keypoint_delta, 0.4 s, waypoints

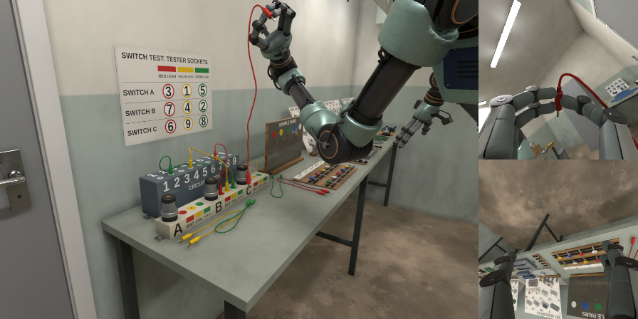R 639 197 999, -3 89 45, -87 19 -45, 126, tips 0 -75 146, 12 74 147, -12 74 147. L 61 -149 686, -31 -50 -81, -79 61 -7, 5, tips 0 12 130, 12 -10 131, -12 -10 131. Base. Camera 420, 0 28 96, 100 -1 0

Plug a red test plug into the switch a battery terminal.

R500500500 L500500500504497500496503500t500486490i500513492m500514491 B500500500
